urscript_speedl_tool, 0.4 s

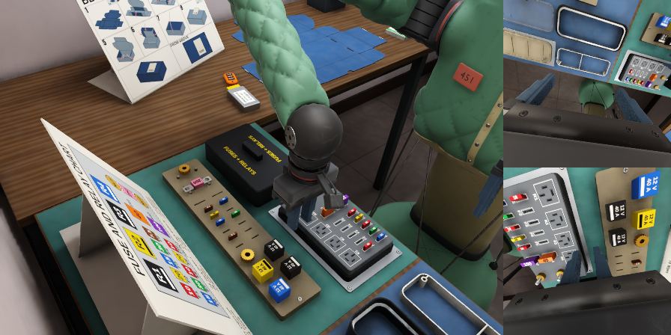R 110 612 526, 0 100 0, -80 0 -60, 24. L 355 407 329, 0 100 0, -62 0 79, 110. Camera 686, 2 68 74, 100 -3 0

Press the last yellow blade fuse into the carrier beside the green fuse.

speedl(in_tool([-0.209, 0.163, 0.001, 0.00, 0.00, 0.00]), a=5) # right
rq_move(200) # right
speedl(in_tool([0.000, -0.001, 0.000, 0.00, 0.00, 0.00]), a=5) # left
rq_move(0) # left
